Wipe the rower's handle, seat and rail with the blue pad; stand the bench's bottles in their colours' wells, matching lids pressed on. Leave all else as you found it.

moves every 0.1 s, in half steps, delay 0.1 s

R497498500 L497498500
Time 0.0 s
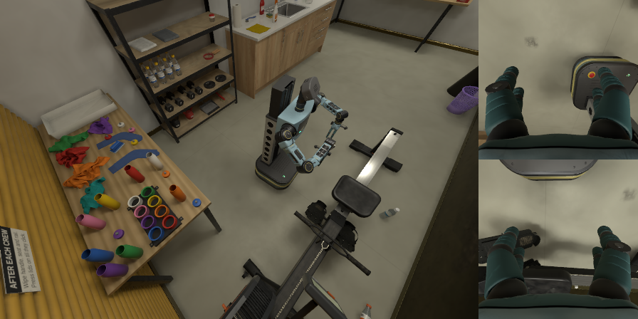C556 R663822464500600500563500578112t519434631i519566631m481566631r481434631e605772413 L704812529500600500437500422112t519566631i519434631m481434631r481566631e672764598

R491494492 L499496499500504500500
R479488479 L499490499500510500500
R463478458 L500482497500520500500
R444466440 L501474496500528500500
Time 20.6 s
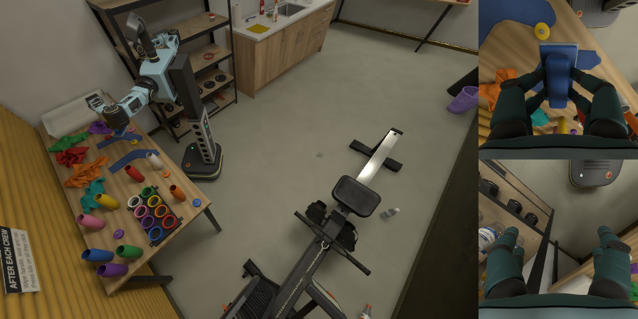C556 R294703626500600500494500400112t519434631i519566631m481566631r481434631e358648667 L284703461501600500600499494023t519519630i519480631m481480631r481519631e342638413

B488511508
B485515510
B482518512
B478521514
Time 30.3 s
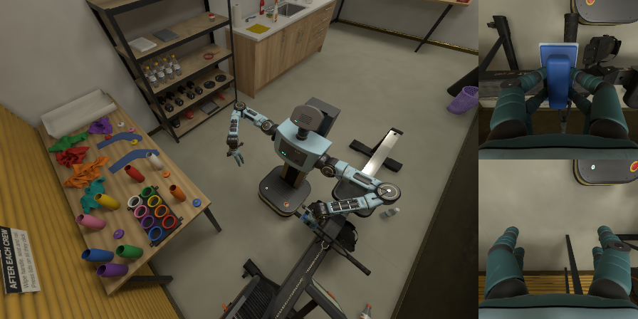C556 R479773437500600500570500429112t519434631i519566631m481566631r481434631e491718513 L600791324501600500571499571023t519519630i519480631m481480631r481519631e669705333

L530594524
L520576517
L511556511
L504534504
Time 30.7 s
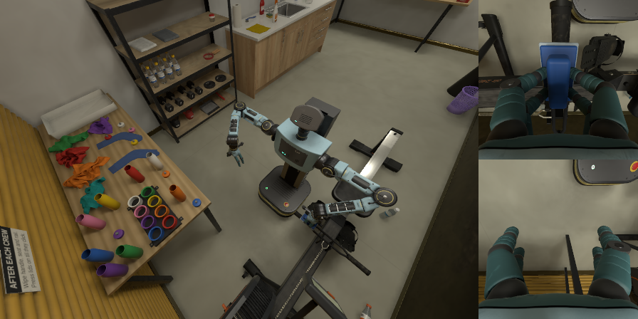C556 R479773437500600500570500429112t519434631i519566631m481566631r481434631e491718513 L606809328501600501571499570023t519520630i519481631m481480631r481520631e669711331

hold
hold
hold
hold
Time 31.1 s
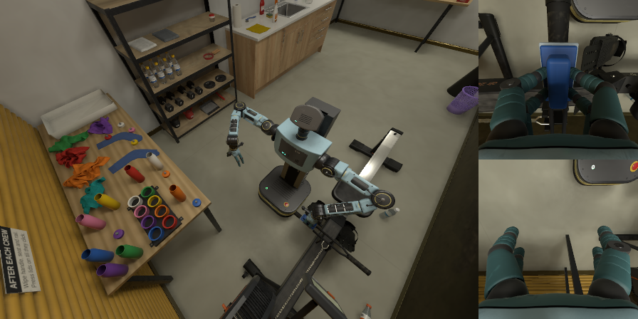C556 R479773438500600500570500429112t519434631i519566631m481566631r481434631e491718513 L606813329501600500571499570023t519520630i519481631m481481631r481520631e669714330

L489502514
L473500530
L451500553
L435500566
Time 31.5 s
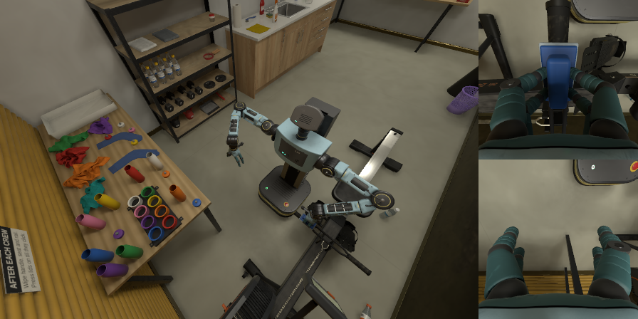C556 R479773437500600500570500429112t519434631i519566631m481566631r481434631e491718513 L605813330501600500571499570023t519520630i519481631m481481631r481520631e669716330

L435500566
L447500554
L476500524
L508500494
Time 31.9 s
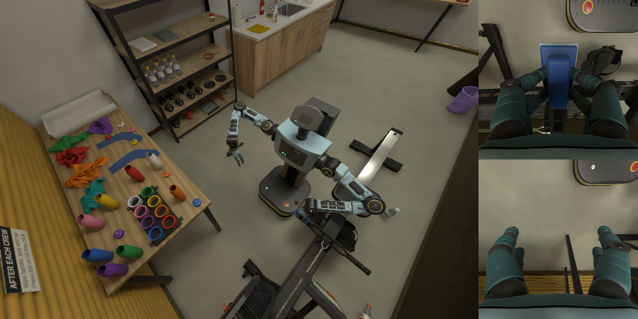C556 R479773437500600500570500429112t519434631i519566631m481566631r481434631e491718513 L597813339501600500571499570023t519520630i519481631m481481631r481520631e667733329

L541500462
L563500439
L567500434
L555498444
